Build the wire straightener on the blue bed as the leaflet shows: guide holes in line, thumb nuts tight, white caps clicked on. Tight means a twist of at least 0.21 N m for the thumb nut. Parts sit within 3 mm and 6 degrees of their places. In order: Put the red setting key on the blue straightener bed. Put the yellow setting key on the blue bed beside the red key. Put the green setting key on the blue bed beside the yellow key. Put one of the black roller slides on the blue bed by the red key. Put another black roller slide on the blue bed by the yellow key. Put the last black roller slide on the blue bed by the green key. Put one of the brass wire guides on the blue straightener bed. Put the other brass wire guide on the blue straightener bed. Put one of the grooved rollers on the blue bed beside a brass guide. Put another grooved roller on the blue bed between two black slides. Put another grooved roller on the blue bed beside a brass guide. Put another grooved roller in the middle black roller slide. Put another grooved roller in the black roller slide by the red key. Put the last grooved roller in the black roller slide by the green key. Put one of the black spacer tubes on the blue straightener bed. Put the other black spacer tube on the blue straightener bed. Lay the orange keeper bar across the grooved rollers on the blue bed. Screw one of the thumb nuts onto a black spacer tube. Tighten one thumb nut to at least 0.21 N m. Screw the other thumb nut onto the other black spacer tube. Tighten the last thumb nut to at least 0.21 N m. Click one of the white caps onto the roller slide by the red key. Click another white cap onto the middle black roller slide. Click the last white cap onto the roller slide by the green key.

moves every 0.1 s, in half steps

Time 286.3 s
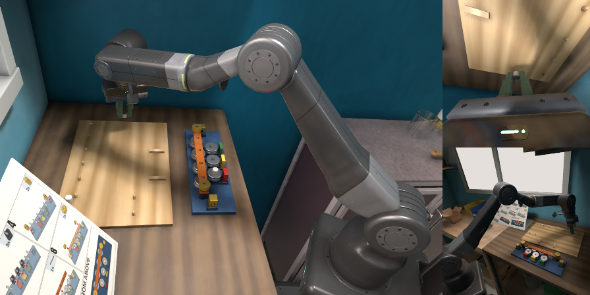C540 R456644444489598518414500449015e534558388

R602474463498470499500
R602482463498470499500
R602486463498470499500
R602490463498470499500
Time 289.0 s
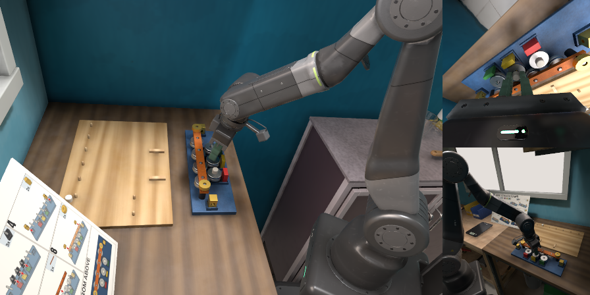C540 R521650419480598507464499407015e577522376

hold
R503502500
hold
hold
R501506498
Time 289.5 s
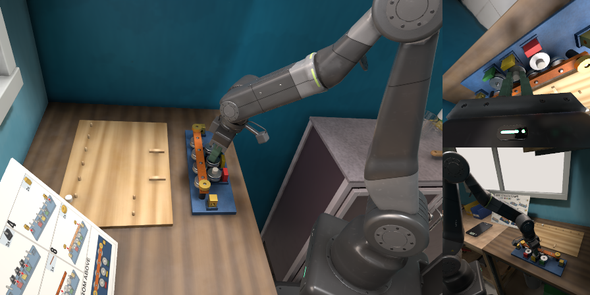C540 R521652419480598507464499407015e577522376

R501512498
R501516498
R501518498
hold
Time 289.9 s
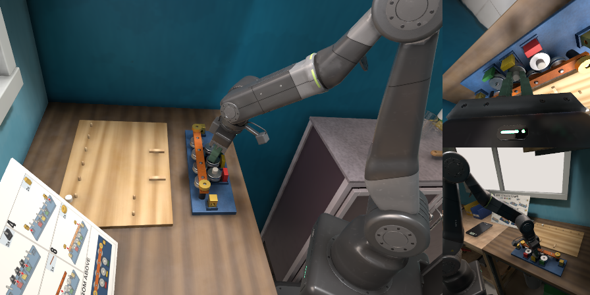C540 R521652419479598508464500407015e576523376

hold
R503508500
R503498500
R503496500
R501494498
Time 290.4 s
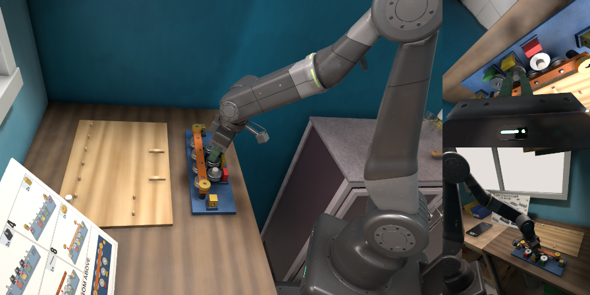C540 R521652419480598507464499407015e576523376

R501494498
R501494498
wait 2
R501500498
R501502498500500500510
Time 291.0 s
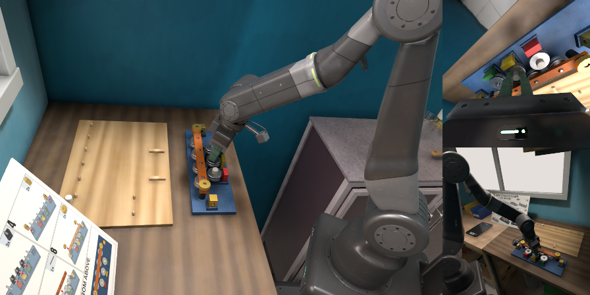C540 R521652419480598507464500407015e577522376

R501502498
hold
hold
R501496498
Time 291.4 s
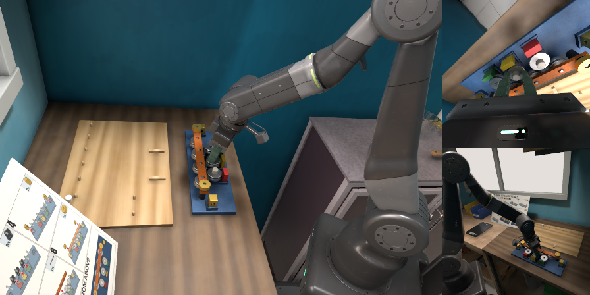C540 R521652419480598507464500407025e576523376

R501478498
R495460496500498500500
R467454480500488497500
R433460462498478496500
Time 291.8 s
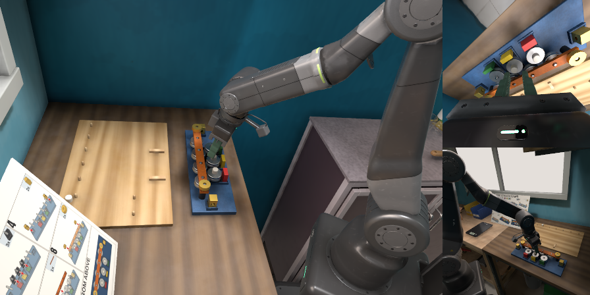C540 R520647419481598507465500406025e579521374

R411472451500472494500
R403484447498470493503
R402492446498468493500
R402494446498466493500
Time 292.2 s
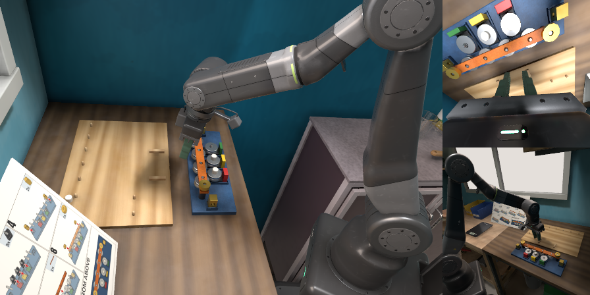C540 R498641407485599502488500401025e569525371

R402496446500466494500
R402500446500468494500
R403502447500468494500
R403504447501468493500
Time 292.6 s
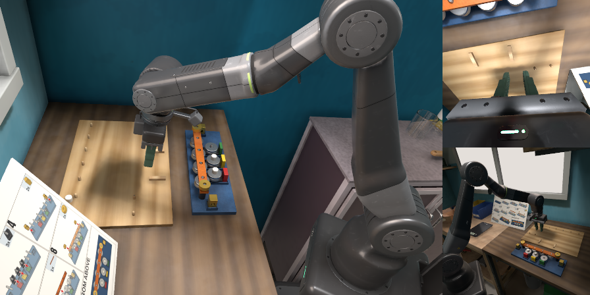C540 R479641397490599499509500400028e555533368

R403506447502466494500
R402508449501466496500
R403512450501468496500
R403514450502468494500
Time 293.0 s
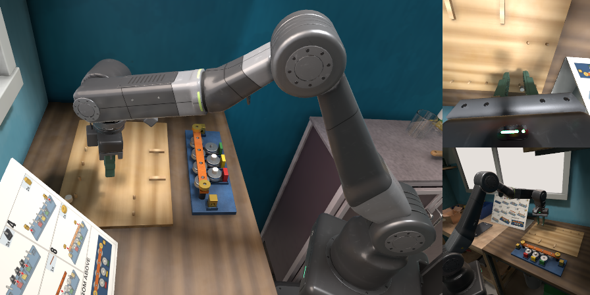C540 R456643385496600498536500407028e539546363

R408520451504470495500
R418524457503472497500
R442524470501480498500
R467522483500490500500
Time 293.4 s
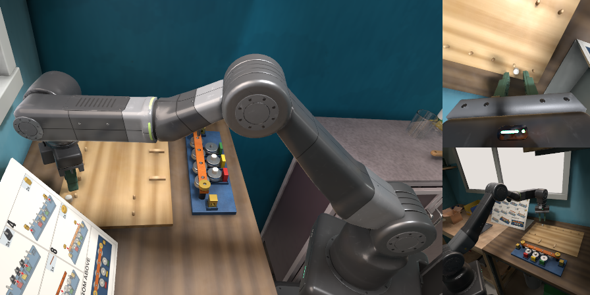C540 R438648377500600500554500416028e525563359

R488512493500496500500
hold
R502500501
hold
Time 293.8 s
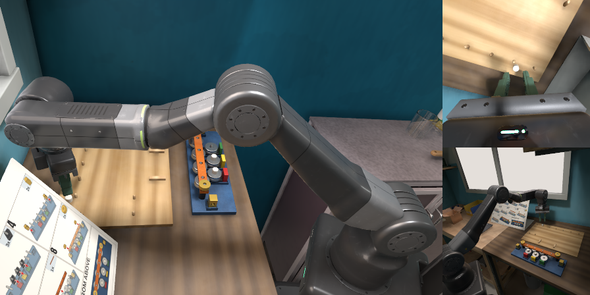C540 R436650375500600500555500417028e524566358

R502502501
R503510503
R503522503
R503536503
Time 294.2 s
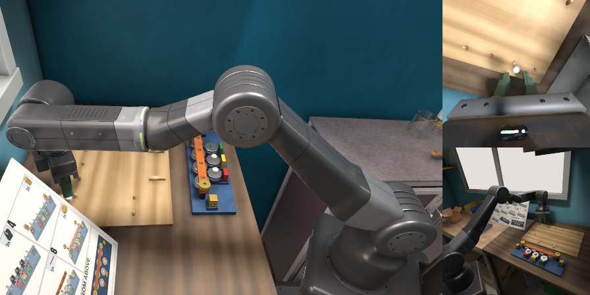C540 R436653376500600500555500417028e523567358

R504542501
R503536500
R503524500
R502512501
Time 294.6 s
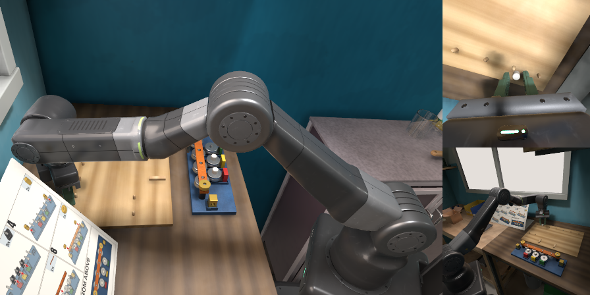C540 R436661376500600500555500417028e521570358

hold
hold
R503496500500500500472
hold
R503498500
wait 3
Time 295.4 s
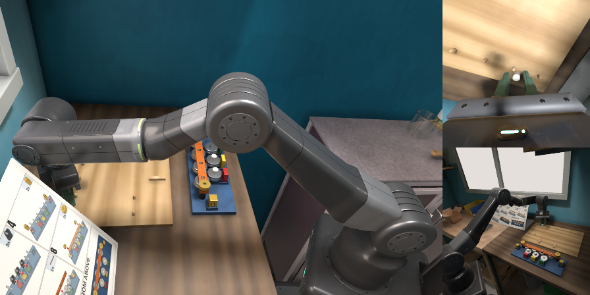C540 R436661376500600500555500417028e521570358

hold
hold
hold
hold
R502494501
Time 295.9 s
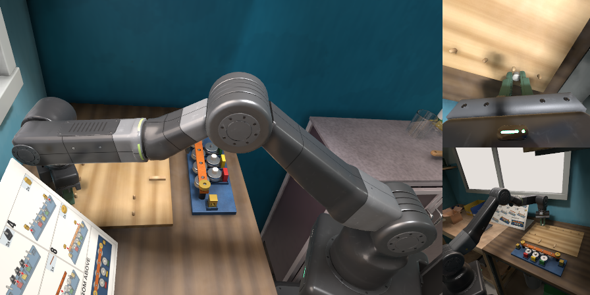C540 R436661376500600500555500417015e521570358

R503478503
R507458504
R526440516
R547434531
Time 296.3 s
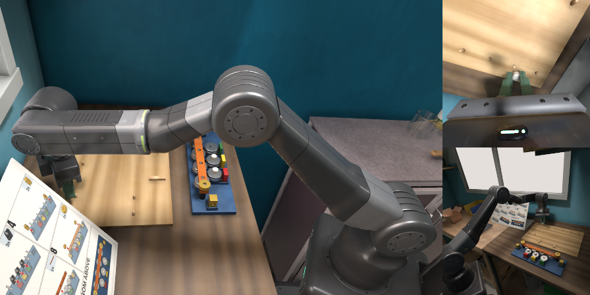C540 R437655376500600500555500417015e524565359

R567440548
R580456554
R588468561500500500500
R589474562
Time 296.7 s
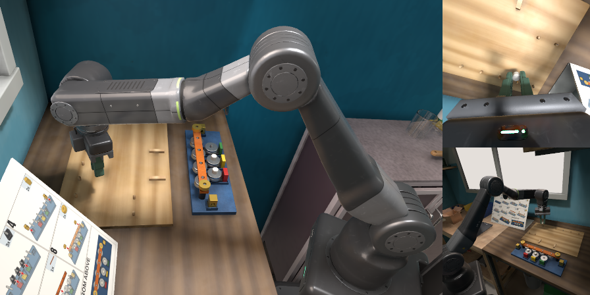C540 R454644388500600500555500417015e536549364

R591480563
R592486562
R592490562
R591492563
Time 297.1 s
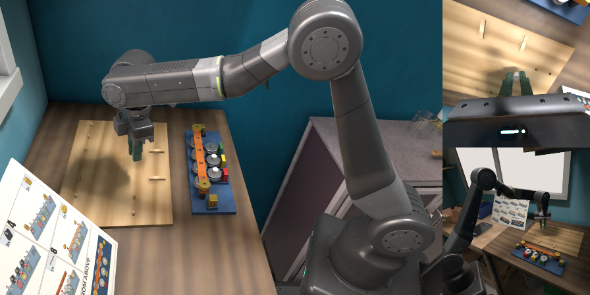C540 R473641401500600500555500417015e549538370

R591494563
R592496562
R592498562
R592500562
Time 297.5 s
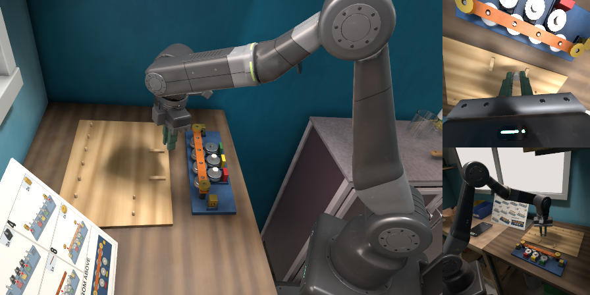C540 R492640414500600500555500417015e560531375

R590504560
R589506562
R584510558
R577512552
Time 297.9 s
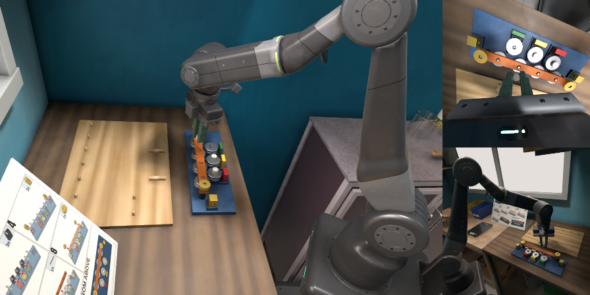C540 R511642427500600499555500417015e569527381

R557516538
R538514524
R518508510
hold
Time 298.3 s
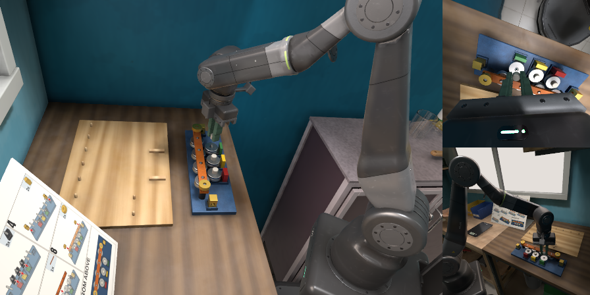C540 R520645433500600500555500417015e571527384

hold
hold
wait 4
R503508497
R503516497
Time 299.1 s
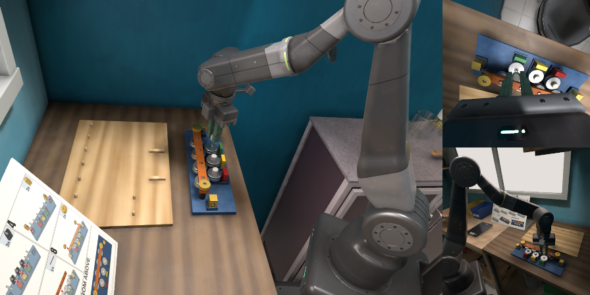C540 R520646433500600500555500417015e571527384

R503520497
R501518498
R501516498
R501514498
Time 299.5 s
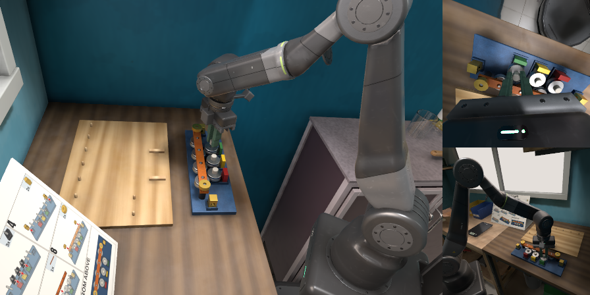C540 R520650433500600500555500417015e569528385

R501512498
R501512498
hold
hold
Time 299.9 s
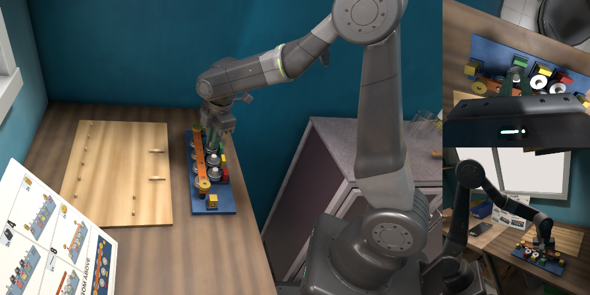C540 R520652433500600500555500417015e567529386

hold
R503506500
R503512500
R503516500
R501518498
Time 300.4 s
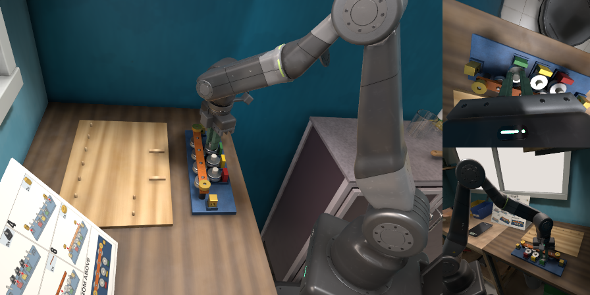C540 R520652433500600500555500417015e567529386

R501518498
R501516498
R501508498
R503500500
R503496500
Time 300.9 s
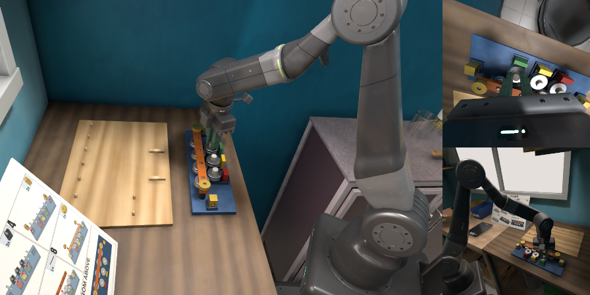C540 R520652433500600500555500417015e567530386

R501494498
R501494498
hold
hold
R501498498
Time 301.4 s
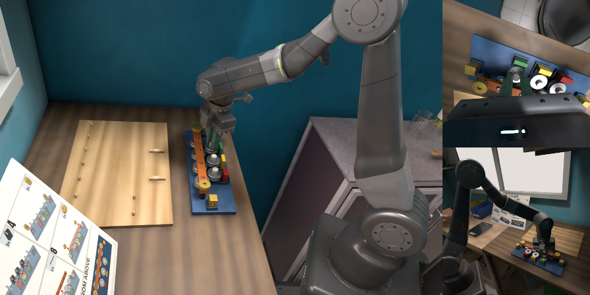C540 R520652433500600500555500417015e567529386

R501500498500500500510
hold
hold
R501498498
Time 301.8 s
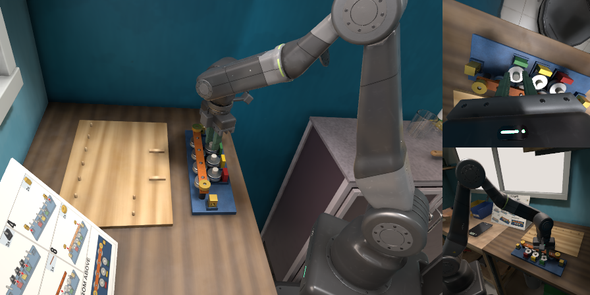C540 R520652433500600500555500417025e567529386

R501496498
R501484498
R503466497502500501540
R507446495502500501540
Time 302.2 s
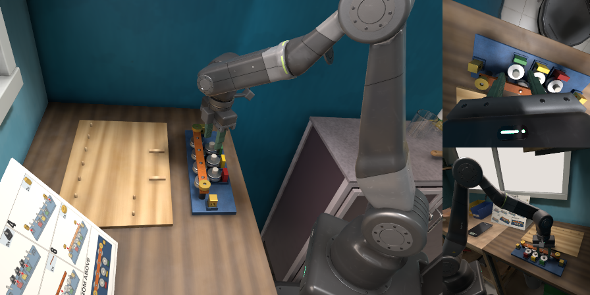C540 R520648432500600500555500417057e569528385

R513432490500500500540
R527430481500500500540
R537436471500500500525
R547442463
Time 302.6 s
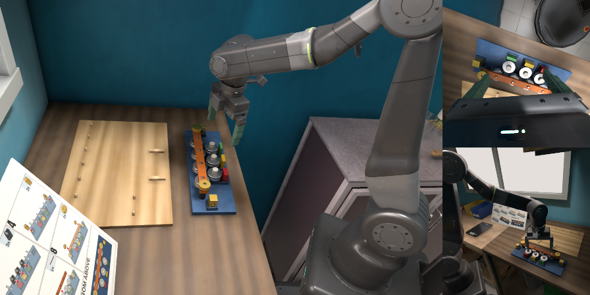C540 R526634428499600500555501417110e580522378

R548446462
R551450462
R548452465
R536460473
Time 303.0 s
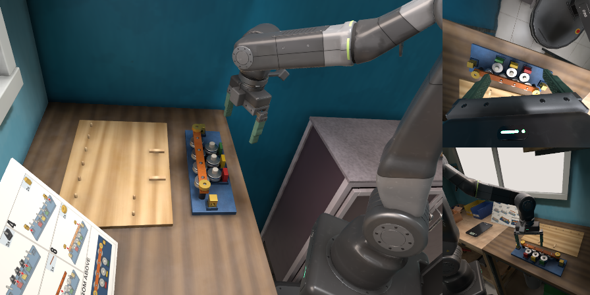C540 R536623420499600500555501417110e594516369

R523472482
R511486491
hold
hold
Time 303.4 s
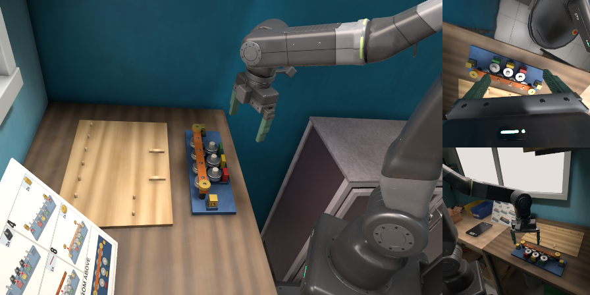C540 R538620419500600500555500417110e599515367

hold
hold
hold
R500500500
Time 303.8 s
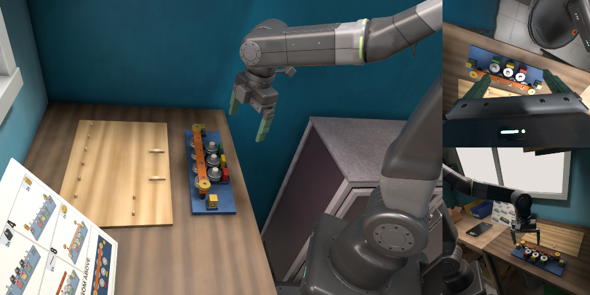C540 R538621419500600500555500417110e598515367

hold
hold
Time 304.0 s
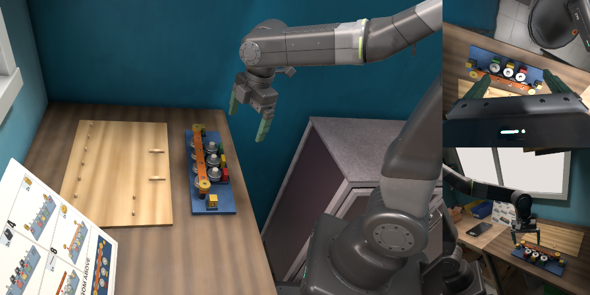C540 R538621419500600500555500417110e598515367

hold
hold
hold
hold
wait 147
done
